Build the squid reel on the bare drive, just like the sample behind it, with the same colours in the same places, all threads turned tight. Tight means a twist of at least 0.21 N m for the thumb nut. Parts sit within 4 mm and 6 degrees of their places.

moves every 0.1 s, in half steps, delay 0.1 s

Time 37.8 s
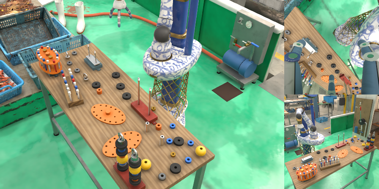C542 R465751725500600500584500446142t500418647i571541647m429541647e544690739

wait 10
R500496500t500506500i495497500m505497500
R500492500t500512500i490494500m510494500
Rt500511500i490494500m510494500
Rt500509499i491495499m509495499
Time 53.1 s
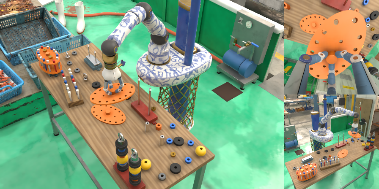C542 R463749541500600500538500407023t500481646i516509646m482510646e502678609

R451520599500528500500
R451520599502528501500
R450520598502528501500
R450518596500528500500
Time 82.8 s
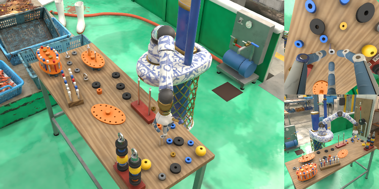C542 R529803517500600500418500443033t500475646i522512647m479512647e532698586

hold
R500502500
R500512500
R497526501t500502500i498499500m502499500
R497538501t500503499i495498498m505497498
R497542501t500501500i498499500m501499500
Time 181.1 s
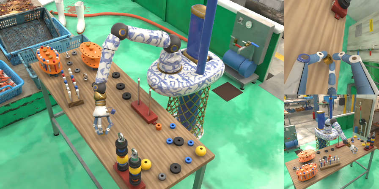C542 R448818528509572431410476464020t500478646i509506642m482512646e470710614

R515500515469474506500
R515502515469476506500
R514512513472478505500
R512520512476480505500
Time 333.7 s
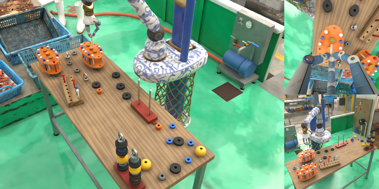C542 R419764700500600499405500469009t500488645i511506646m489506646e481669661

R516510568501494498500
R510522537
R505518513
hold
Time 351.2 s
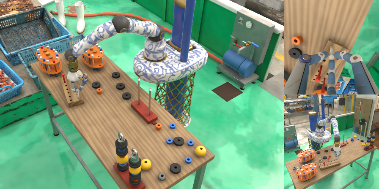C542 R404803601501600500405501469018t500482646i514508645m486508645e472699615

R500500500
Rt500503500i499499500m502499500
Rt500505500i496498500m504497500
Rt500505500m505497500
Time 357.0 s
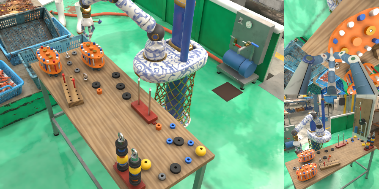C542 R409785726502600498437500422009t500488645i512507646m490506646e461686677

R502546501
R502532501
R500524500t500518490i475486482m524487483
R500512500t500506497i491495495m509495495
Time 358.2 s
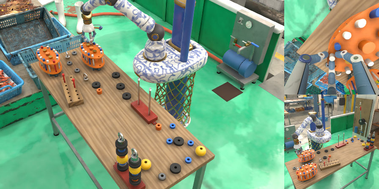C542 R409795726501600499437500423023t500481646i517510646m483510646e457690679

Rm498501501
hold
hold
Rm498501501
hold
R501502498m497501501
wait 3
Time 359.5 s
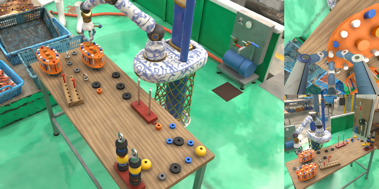C542 R408790725501600499437500423028t500479647i519511646m480511647e459689678

R468476419
R462494401
R458504395
R456506394e491510444
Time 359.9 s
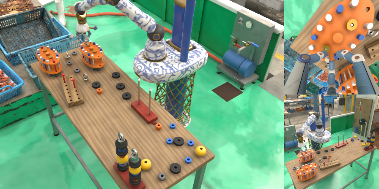C542 R401786708501600500437500422028t500479647i519511646m481511647e460686669

R457506392e490514443
R457506392e491516446
R459508393
R458510395
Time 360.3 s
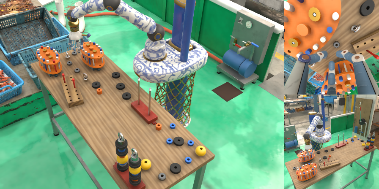C542 R392787686501600500437501423028t500479647i519511646m481511647e458688657

R458512395
R458512395
R459512393
R459514393
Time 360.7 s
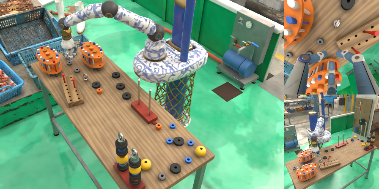C542 R383789664501600500437501423028t500479647i519511646m481511647e456694648

R461516398
R464518406
R475524432
R484528461
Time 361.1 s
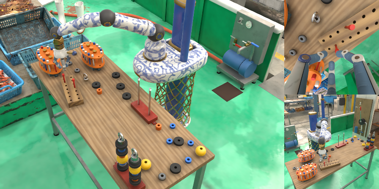C542 R375793643501600501437501423028t500479647i519511646m481511647e452704641

R493518486
R499508497
hold
hold
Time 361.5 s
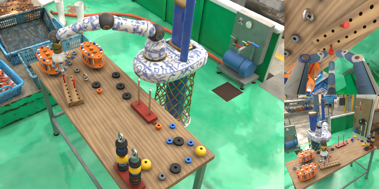C542 R374796640501600500437501423028t500479647i519511646m481511647e450708639

hold
hold
hold
R500498500
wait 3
R501514503t500501500i499499500m503498499
R503528503t500505498i494497498m508496497e496514494
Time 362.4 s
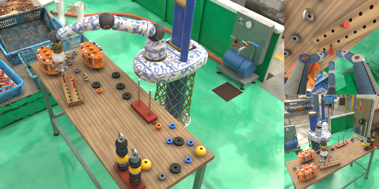C542 R374796640501600500437501423028t500479647i519511646m481511647e451708639

R501534503t500501500i499500500m502499499
R500532500t500505498i495497498m506496497
R500520500t500498501i501501501m497501501
hold
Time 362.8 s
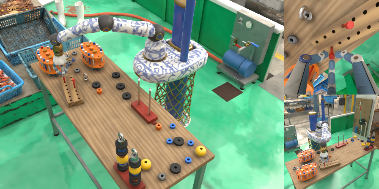C542 R374802641501600500437501423020t500481646i516510645m485509645e450711639

hold
Rt500502501i500499501m501500501
Rt500505500i497498500m503498500
Rt500505500m504498500
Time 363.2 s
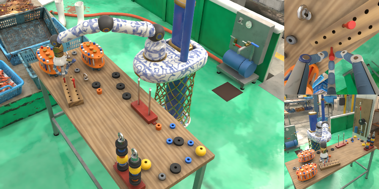C542 R374803641501600500437501423023t500480647i517510646m483509646e449712639

Rt500506500i496498500m504498500
Rt500505500i496498500m504498500
Rt500500499i501500500m504498500
Rt500499499m504498500
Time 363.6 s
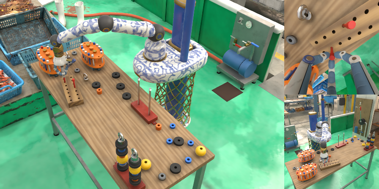C542 R374803641501600500437500423013t500486647i514509647m488507646e449712639

Rt500507497i493495496m505497497
Rt500517492i480488488m516491489
Rt500522489i474485483m522487483
hold
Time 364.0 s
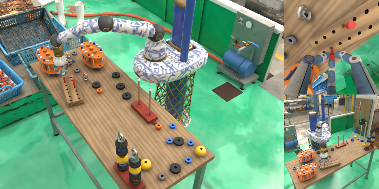C542 R374803641501600500437501423010t500488646i513509646m490506646e449712639

hold
R500482500i476484483
R500462500
R502434505
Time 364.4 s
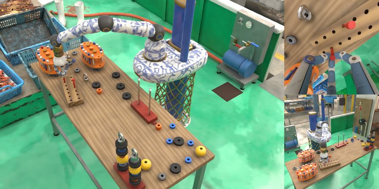C542 R374803641501600500437501423009t500489646i513509646m491505645e450711639

R505420518500502500500
R513426547
R520444576498504499500m522489484
R525456594498506499500m522489485
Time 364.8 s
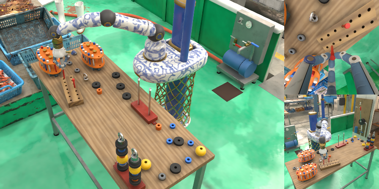C542 R375789643500600500436500423009t500489646i513509646m491505645e453703641

R527462599500506500500i476483483e517458531
R527464599t500520488i474482481m523488483
R528464597501504498500
R527462599501506498500t500519489i476483483m522489485
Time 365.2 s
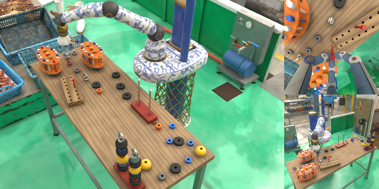C542 R381780665500600499433499425009t500489646i513509646m491506645e457693648

R528462597m521489485
R528462597502504501500
R527464599500506500500
R527466599500506500500
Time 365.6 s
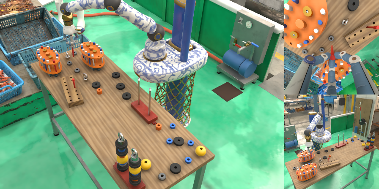C542 R387772685500600499431499428009t500489646i513509646m491506645e460687657

R527468599501504498500
R529472600503504499500
R529478600501506498500e500502541
R527486599500506500500e497506542
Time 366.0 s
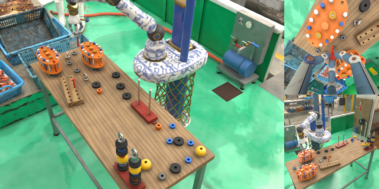C542 R393765706500600499428500430009t500489646i513509646m491506645e461684667

R526496592500504500500
R520508565m521490486
R510518537
R503516514
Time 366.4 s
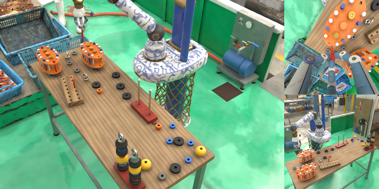C542 R398764724500600499426499432009t500489646i513509646m491506645e461686675

R500508504502502501500
hold
hold
hold
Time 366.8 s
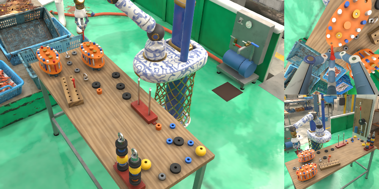C542 R399766726500600499426500433009t500489646i513509646m491506645e460686676

R498514504497500492500
R498528506494500489500
R495538507496500489500
R496538505498500495500
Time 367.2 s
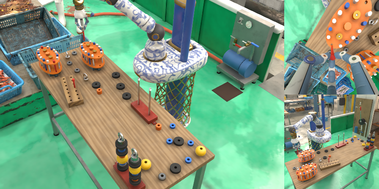C542 R399769726505600497426502433009t500489646i513509646m491506645e458690678

R499544502
R500554500
R500562500i475483482m521491486
R502566501
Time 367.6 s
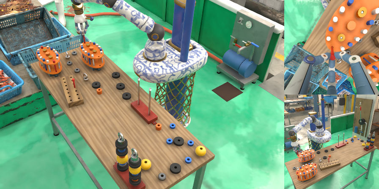C542 R398779727507600496426503433009t500489646i513509646m491506645e454695680

R502558501
R502546501500500500500t500520488i474483481m522490485
R503532499t500519489i475483482m521491486e489518495
R500524500t500514492i480487488m516493491e492514494
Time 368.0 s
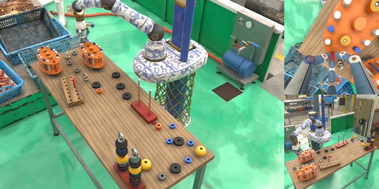C542 R398791727507600496426503433009t500489646i513509646m491506645e452699681

R500514500t500505498i493495497m506497498
Rt500499500i501500500m499500500
Rt500498500
Ri501500499m499501499
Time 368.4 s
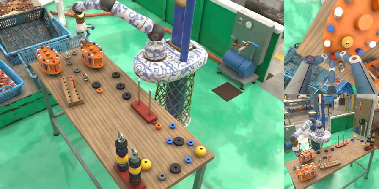C542 R398794727507600496426503433011t500488646i514510647m490507646e451701680

Rt500498499i501500499m498501499
Rt500493500i505502500m494503500
Rt500492500i506502500m493504501
Ri505501500m494503501
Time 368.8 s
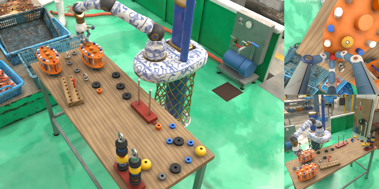C542 R398794727507600496426503433017t500485646i516511646m488508645e451701680

Ri501500500
Ri498499500
Ri498499500
hold
hold
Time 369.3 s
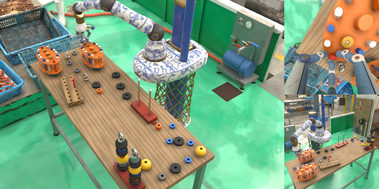C542 R398794727507600496426503433027t500479646i519511646m482511646e451701680

R500482500
R501462494
R499450471
R498452445501500503500
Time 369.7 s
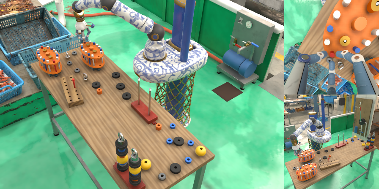C542 R398789726507600496426503433027t500479646i519511646m482511646e452699680

R496470418503500503500
R496492398503500503500
R495504391501500503500
R495506391501500503500
